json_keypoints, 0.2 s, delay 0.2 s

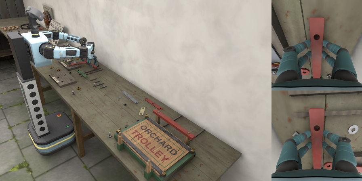R 545 -53 852, 0 -4 -100, -100 2 0, 24, tips 18 -19 130, 19 21 131, -19 21 130, -19 -19 130. L 548 129 847, 0 -3 -100, 100 -3 0, 23, tips 18 19 131, 19 -20 131, -19 -20 131, -19 20 131. Base. Camera -393 -1876 1797, 55 64 -53, 77 -63 3
{"right": {"points": [545.1, -48.6, 972.4, 566.6, -53.5, 852.4, 522.8, -52.5, 852.5], "thumb": [18.3, -19.5, 130.4], "index": [18.6, 20.5, 130.6], "middle": [-18.6, 20.6, 130.5], "ring": [-18.6, -19.5, 130.3]}, "left": {"points": [548.4, 133.0, 966.7, 569.5, 128.2, 846.7, 526.2, 129.4, 846.8], "thumb": [18.1, 19.4, 130.9], "index": [18.6, -20.2, 131.0], "middle": [-18.6, -19.9, 130.8], "ring": [-18.6, 19.9, 130.6]}, "base": [0.0, 0.0, 0.000]}

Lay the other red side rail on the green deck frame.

{"right": {"points": [550.3, -48.4, 1008.9, 564.5, -53.2, 889.0, 535.7, -52.6, 889.0], "thumb": [18.3, -3.4, 124.3], "index": [18.6, -5.4, 119.6], "middle": [-18.6, -4.2, 119.6], "ring": [-18.6, 4.0, 120.4]}, "left": {"points": [552.0, 133.1, 1002.8, 566.6, 128.5, 882.9, 538.2, 129.1, 882.8], "thumb": [18.1, 1.0, 124.0], "index": [18.6, 6.9, 119.1], "middle": [-18.6, 6.6, 118.8], "ring": [-18.6, -3.9, 120.6]}, "base": [-0.2, -0.1, 0.000]}
